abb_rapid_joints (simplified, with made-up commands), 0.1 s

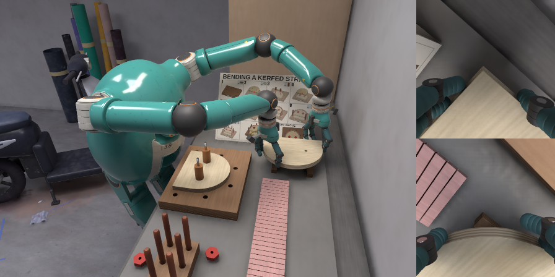R joints 116 18 -86 72 -82 74 105, 483 139 89, 6 10 -99, -89 45 0, 79, tips 0 -46 146, 12 41 146, -12 60 146. L joints 116 62 -110 73 -69 70 -4, 604 309 92, 4 5 -100, 85 -53 1, 57, tips 0 39 146, 12 -27 146, -12 -42 147. Torso joints 441. Base. Camera 827 -698 739, -50 68 -53, 82 56 -6
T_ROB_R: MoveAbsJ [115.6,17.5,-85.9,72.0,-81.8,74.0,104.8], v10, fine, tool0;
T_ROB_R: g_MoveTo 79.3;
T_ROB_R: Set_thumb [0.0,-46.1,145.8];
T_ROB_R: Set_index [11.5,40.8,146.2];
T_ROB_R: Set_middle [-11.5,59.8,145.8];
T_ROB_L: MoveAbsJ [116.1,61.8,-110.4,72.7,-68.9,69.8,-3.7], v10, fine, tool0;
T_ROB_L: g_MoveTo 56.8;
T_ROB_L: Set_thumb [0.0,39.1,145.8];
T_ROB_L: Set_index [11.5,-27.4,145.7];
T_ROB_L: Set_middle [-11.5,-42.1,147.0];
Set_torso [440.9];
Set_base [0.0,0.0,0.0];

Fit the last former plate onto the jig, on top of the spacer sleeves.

T_ROB_R: MoveAbsJ [118.2,21.3,-82.8,73.8,-79.4,76.7,97.8], v300, fine, tool0;
T_ROB_R: g_MoveTo 65.3;
T_ROB_R: Set_thumb [0.0,-45.1,145.3];
T_ROB_R: Set_index [11.5,43.5,146.8];
T_ROB_R: Set_middle [-11.5,49.3,147.3];
T_ROB_L: MoveAbsJ [121.7,64.5,-110.7,78.8,-67.3,73.2,4.3], v300, fine, tool0;
T_ROB_L: g_MoveTo 42.5;
T_ROB_L: Set_thumb [0.0,27.9,144.5];
T_ROB_L: Set_index [11.5,-28.9,146.0];
T_ROB_L: Set_middle [-11.5,-28.7,145.8];
Set_base [-0.1,-0.1,0.0];
